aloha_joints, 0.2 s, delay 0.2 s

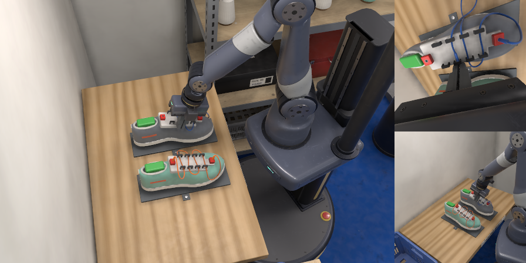R joints 28 17 120 8 26 71, 373 -153 122, 28 -8 -96, -92 26 -29, 2. Torso joints 540. Base. Camera 706 562 1239, -27 -49 -83, -88 48 0
[0.495, 0.298, 2.096, 0.134, 0.462, 1.245, 0.02, 0.540, 0.000, 0.000, 0.000]

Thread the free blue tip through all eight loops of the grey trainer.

[0.453, 0.290, 2.103, 0.107, 0.460, 1.309, 0.00, 0.540, 0.000, 0.000, 0.000]
